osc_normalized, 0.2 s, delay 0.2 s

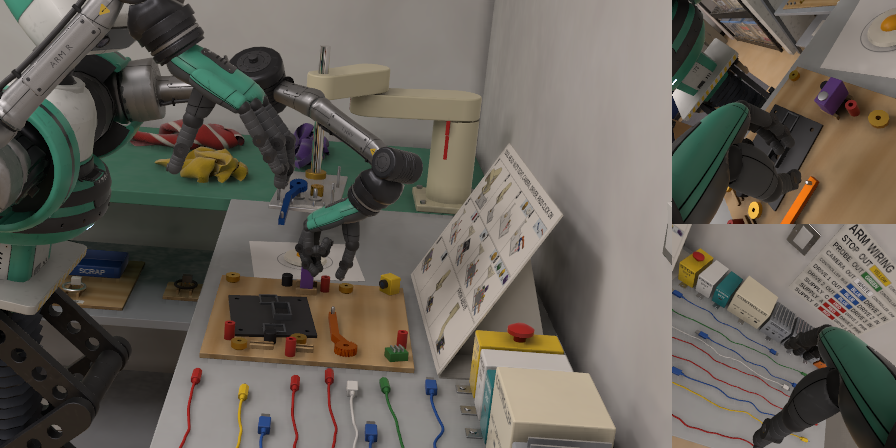R 396 -473 389, 0 0 -100, 100 0 0, 96, tips 15 -12 123, 21 106 124, 4 106 125, -13 107 122, -28 104 102. L 488 54 91, -1 0 -100, 94 -35 -1, 26, tips 15 -26 125, 24 -67 126, 6 -67 126, -10 -40 66, -21 -39 60. Base. Camera 566 -1638 713, -4 95 -31, 99 7 8

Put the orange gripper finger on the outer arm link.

[0.000, 0.000, 0.000, 0.000, 0.000, 0.000, -1.00, 0.000, 0.000, 0.000, 0.000, 0.000, 0.000, 0.000, 0.000, 0.000, 0.000, 0.000, 0.000, 0.000, 0.000, 0.000, 0.037, -0.104, -0.042, -0.002, -0.003, 0.226, 0.45, 0.000, 0.000, 0.000, 0.000, 0.000, 0.000, 0.000, 0.000, 0.000, 0.000, 0.000, 0.000, 0.000, 0.000, 0.000, 0.000, 0.000, 0.000]
